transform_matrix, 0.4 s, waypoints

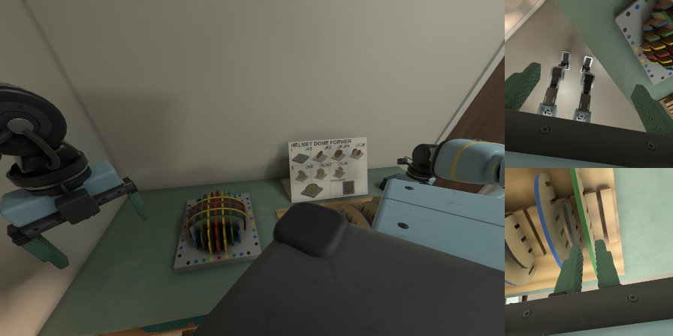R -9 -803 144, -1 0 -100, -62 -78 0, 16. L 431 -31 358, 0 0 -100, 0 -100 0, 110. Base. Head -49 34. Camera 115 -66 624, 54 -62 -56, -75 -66 0
right matrix: 0.783 -0.622 -0.007 -0.009 -0.622 -0.783 0.003 -0.803 -0.008 0.002 -1.000 0.144; gripper: 0.016
left matrix: 1.000 0.001 0.001 0.431 0.001 -1.000 -0.001 -0.031 0.001 0.001 -1.000 0.358; gripper: 0.110
base: 0.000 0.000 0.000
head: -0.851 0.600

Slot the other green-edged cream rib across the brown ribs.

right matrix: 0.777 -0.629 -0.003 -0.011 -0.629 -0.777 -0.004 -0.802 0.000 0.005 -1.000 0.125
left matrix: 1.000 0.001 0.001 0.431 0.001 -1.000 0.000 -0.031 0.001 0.000 -1.000 0.358
